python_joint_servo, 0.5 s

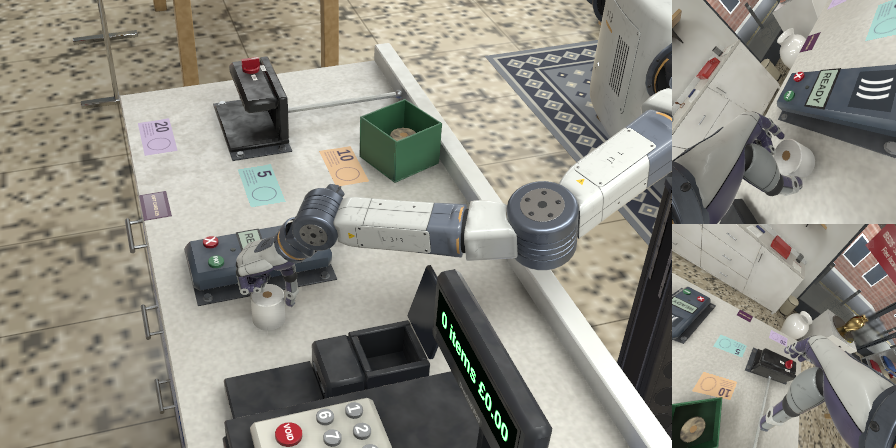R joints 93 53 -58 103 -109 97 -136, 566 -264 382, 0 0 -100, 100 0 0, 96, tips 15 -12 123, 21 106 124, 4 106 125, -13 107 122, -28 104 102. L joints 72 33 -77 54 81 -47 -8, 744 248 60, 0 0 -100, -90 43 0, 44, tips 15 -6 125, 15 -87 125, 6 -44 74, -10 -40 66, -22 -39 59. Torso joints 782. Base. Camera 708 1372 1086, -5 -78 -62, -100 7 0
right.servo_j([1.619, 0.921, -1.021, 1.804, -1.898, 1.699, -2.378])
right.gripper.move(0.096)
right.move_thumb(0.015, -0.012, 0.123)
right.move_index(0.021, 0.106, 0.124)
right.move_middle(0.004, 0.106, 0.125)
right.move_ring(-0.013, 0.107, 0.122)
right.move_little(-0.028, 0.104, 0.102)
left.servo_j([1.254, 0.584, -1.337, 0.946, 1.411, -0.824, -0.141])
left.gripper.move(0.044)
left.move_thumb(0.015, -0.006, 0.125)
left.move_index(0.015, -0.087, 0.125)
left.move_middle(0.006, -0.044, 0.074)
left.move_ring(-0.010, -0.040, 0.066)
left.move_little(-0.022, -0.039, 0.059)
torso.move(0.782)
base.move(0.000, 0.000, 0.000)

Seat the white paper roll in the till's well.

left.servo_j([1.243, 0.578, -1.334, 0.936, 1.409, -0.813, -0.148])
left.gripper.move(0.038)
left.move_thumb(0.015, -0.009, 0.125)
left.move_index(0.015, -0.082, 0.125)
